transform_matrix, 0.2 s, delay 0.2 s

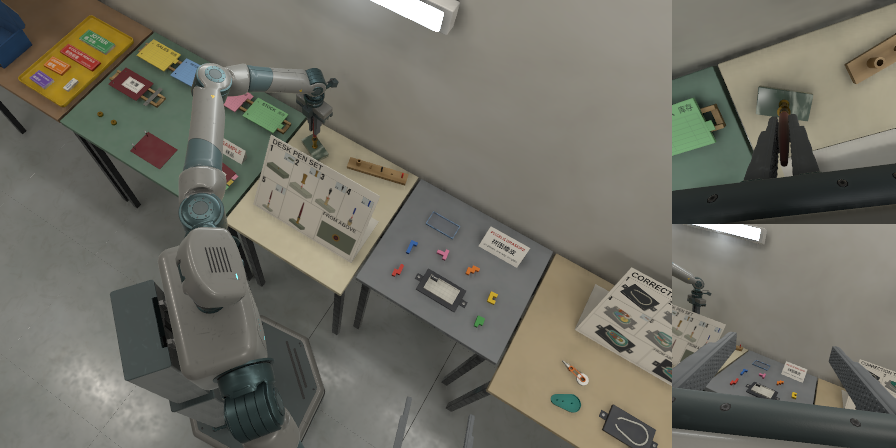R 456 -367 496, 58 81 -7, 81 -57 12, 128. L 499 679 135, 0 1 -100, 49 -87 -1, 14. Base. Camera 175 -392 1738, 16 39 -91, 95 -32 2
right matrix: -0.052 0.810 0.584 0.456 0.126 -0.575 0.809 -0.367 0.991 0.116 -0.072 0.496; gripper: 0.128
left matrix: 0.873 0.488 -0.002 0.499 0.488 -0.873 0.007 0.679 0.001 -0.007 -1.000 0.135; gripper: 0.014
base: 0.000 0.000 0.000

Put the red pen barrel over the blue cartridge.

right matrix: -0.053 0.810 0.584 0.457 0.125 -0.575 0.809 -0.368 0.991 0.116 -0.071 0.495
left matrix: 0.438 0.899 -0.004 0.500 0.899 -0.438 0.003 0.678 0.001 -0.004 -1.000 0.134; gripper: 0.024
